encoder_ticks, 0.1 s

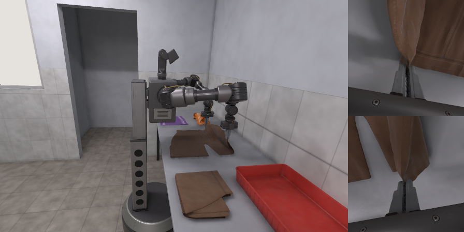R joints 102 24 -112 103 -71 7 -102, 520 -186 144, 0 0 -100, 100 0 0, 3. L joints 100 31 -122 101 -62 3 69, 521 255 85, -1 0 -100, -100 0 1, 4. Torso joints 756. Base. Camera -52 -1209 638, 16 94 -30, 99 -16 4
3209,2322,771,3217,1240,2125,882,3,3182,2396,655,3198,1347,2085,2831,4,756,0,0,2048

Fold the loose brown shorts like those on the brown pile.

3208,2322,770,3217,1240,2124,882,2,3182,2396,655,3198,1348,2084,2831,3,756,-49,0,2049
